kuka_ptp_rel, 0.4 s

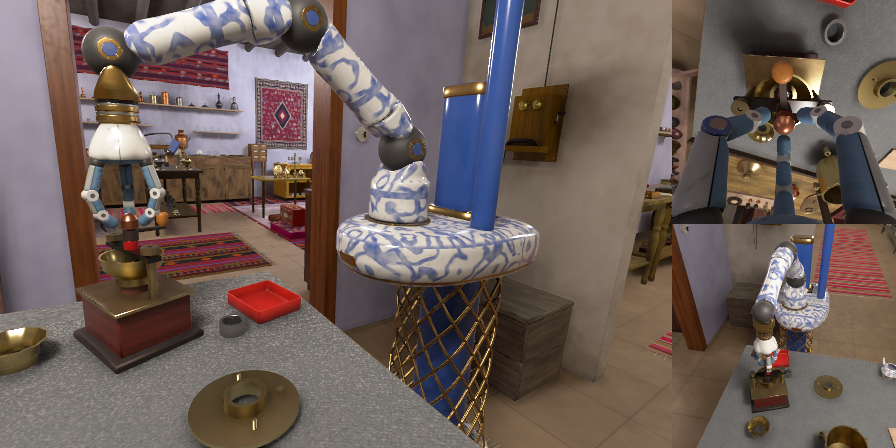R joints 3 43 -1 70 2 67 -89, 625 -30 1010, -1 1 -100, 9 100 1, 35, tips 0 -26 147, 22 13 146, -22 12 147. Torso joints 573. Base. Camera 641 644 1140, -52 -83 -22, -85 53 4

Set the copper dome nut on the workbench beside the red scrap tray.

PTP_REL {A1 -5.65, A2 0.47, A3 -9.79, A4 -0.06, A5 7.19, A6 0.41, A7 45.18}
GRIP(35.0)
